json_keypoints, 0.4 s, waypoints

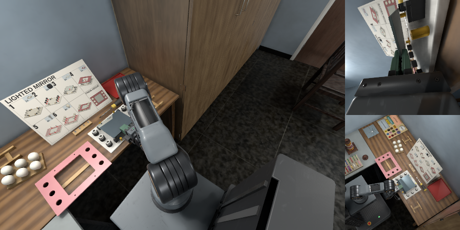R 472 -118 834, 99 -1 -11, -11 5 -99, 4. Base. Head -55 53. Camera -17 105 1565, 35 -50 -80, -82 -57 0
{"arm": {"points": [352.6, -117.1, 847.4, 473.1, -118.8, 846.0, 470.5, -117.5, 822.5]}, "base": [0.0, 0.0, 0.000], "head": [-0.959, 0.921]}

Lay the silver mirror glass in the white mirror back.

{"arm": {"points": [353.1, -121.5, 840.8, 473.5, -123.1, 838.3, 471.4, -122.0, 818.2]}, "base": [0.1, 0.0, 0.000], "head": [-0.957, 0.921]}
